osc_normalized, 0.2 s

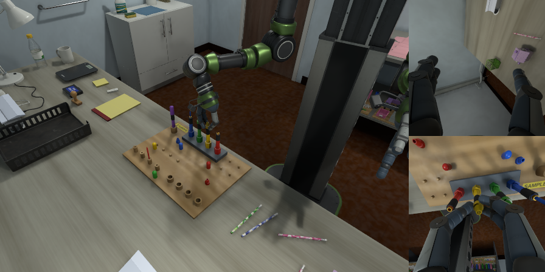R 400 -335 146, 0 -1 -100, -19 -98 1, 9, tips 0 -13 146, 12 12 147, -12 13 148. L 546 222 406, 86 0 -51, -51 0 -86, 126, tips 0 75 145, 12 -74 147, -12 -74 147. Base. Camera 1047 142 775, -60 -46 -65, -60 80 -1

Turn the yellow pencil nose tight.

[0.001, 0.001, -0.002, -0.002, 0.005, -0.709, 1.00, 0.000, 0.002, -0.004, 0.000, -0.001, -0.002, 0.000, 0.006, -0.005, -0.003, 0.000, 0.001, 0.000, 0.000, 0.000, -1.00, 0.000, 0.000, 0.000, 0.000, 0.000, 0.000, 0.000, 0.000, 0.000, 0.000, 0.000, 0.000]
